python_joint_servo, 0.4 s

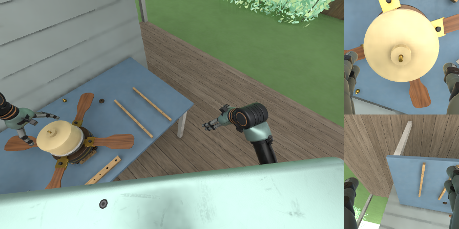R joints -16 20 135 20 -88 -115, 417 -253 337, 48 10 -87, -59 77 -23, 126, tips 0 -75 146, 12 74 147, -12 74 147. L joints 8 58 82 57 -93 -32, 441 574 328, 2 1 -100, -90 43 -1, 126, tips 0 73 146, 12 -72 147, -12 -73 147. Torso joints 931. Base. Camera 119 -6 916, 50 -5 -87, -10 -99 0
right.servo_j([-0.273, 0.357, 2.365, 0.352, -1.530, -2.001])
right.gripper.move(0.126)
right.move_thumb(0.000, -0.075, 0.146)
right.move_index(0.012, 0.074, 0.147)
right.move_middle(-0.012, 0.074, 0.147)
left.servo_j([0.146, 1.011, 1.435, 0.991, -1.627, -0.565])
left.gripper.move(0.126)
left.move_thumb(0.000, 0.073, 0.146)
left.move_index(0.012, -0.072, 0.147)
left.move_middle(-0.012, -0.073, 0.147)
torso.move(0.931)
base.move(0.000, 0.000, 0.000)

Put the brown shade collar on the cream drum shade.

left.servo_j([0.151, 1.040, 1.454, 1.020, -1.644, -0.551])
left.gripper.move(0.110)
left.move_thumb(0.000, 0.062, 0.145)
left.move_index(0.012, -0.062, 0.146)
left.move_middle(-0.012, -0.062, 0.146)
